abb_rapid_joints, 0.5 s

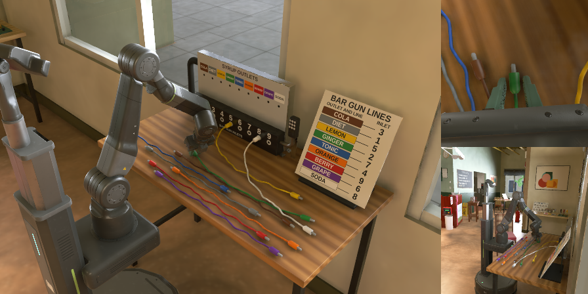R joints 3 31 97 39 50 -99, 499 37 20, 16 47 -87, 95 -31 0, 27. Torso joints 334. Base. Camera -513 -1095 1061, 59 58 -56, 70 -72 0
MoveAbsJ [2.6,31.1,97.1,38.9,50.0,-99.4], vmax, fine, tool0;
g_MoveTo 27.4;
Set_torso [334.4];
Set_base [0.0,0.0,0.0];

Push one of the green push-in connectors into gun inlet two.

MoveAbsJ [2.4,29.7,96.8,38.1,51.2,-97.6], vmax, fine, tool0;
g_MoveTo 0.4;
